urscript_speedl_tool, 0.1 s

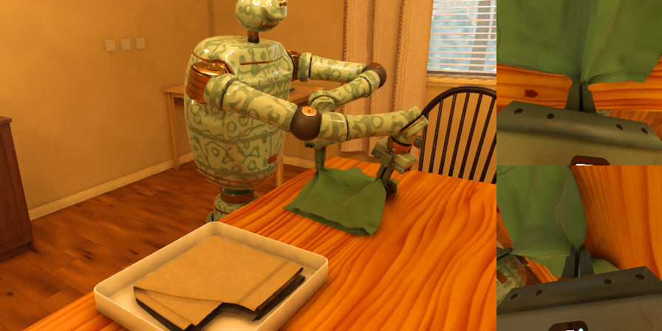R 383 476 1212, -25 93 27, 64 36 -68, 6. L 228 477 1379, 0 100 0, -74 0 -67, 3. Base. Camera 1332, -1 32 95, 100 3 0

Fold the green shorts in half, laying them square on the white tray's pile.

speedl(in_tool([-0.005, -0.022, -0.039, 0.00, 0.00, 0.00]), a=5) # right
rq_move(244) # right
speedl(in_tool([0.002, 0.002, -0.049, 0.00, 0.01, 0.08]), a=5) # left
rq_move(244) # left
set_base([0.000, 0.000, 0.00])
